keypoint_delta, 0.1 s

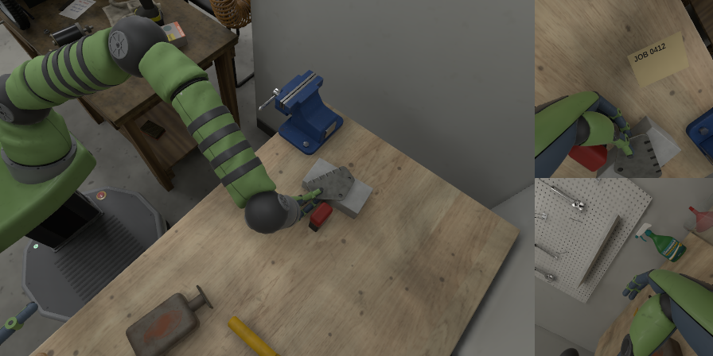R -338 524 -15, 87 2 49, 49 2 -87, 118, tips 15 -28 141, 23 110 144, 6 110 144. L 121 697 325, 72 36 59, 28 -93 23, 3, tips 15 -36 146, 23 -53 144, 6 -53 145. Camera 748, 0 88 47, 100 0 0

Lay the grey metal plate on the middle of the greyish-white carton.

R500500500500500500500500500 L502494501498507499494515496t499502501i500499500m500498500
